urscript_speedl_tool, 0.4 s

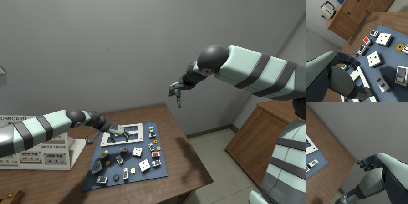R 107 286 413, 0 100 0, -26 0 97, 81, tips 13 -10 103, 18 89 104, 3 90 105, -11 90 102. L -177 498 329, 0 100 0, -98 0 -20, 55, tips 13 -5 105, 20 -73 105, 5 -73 105, -9 -34 56. Base. Camera 1413, 0 59 81, 100 0 0

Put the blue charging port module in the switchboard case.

speedl(in_tool([0.000, -0.002, -0.001, 0.00, 0.00, 0.00]), a=5) # right
rq_move(0) # right
set_thumb([0.000, 0.000, 0.000]) # right
set_index([0.000, 0.000, 0.000]) # right
set_middle([0.000, 0.000, 0.000]) # right
set_ring([0.000, 0.000, 0.000]) # right
speedl(in_tool([-0.001, -0.004, 0.010, 0.00, 0.01, 0.06]), a=5) # left
rq_move(83) # left
set_thumb([0.000, 0.000, 0.000]) # left
set_index([0.000, 0.000, 0.000]) # left
set_middle([0.000, 0.000, 0.000]) # left
set_ring([0.000, 0.000, 0.000]) # left
set_base([0.000, 0.000, 0.000])
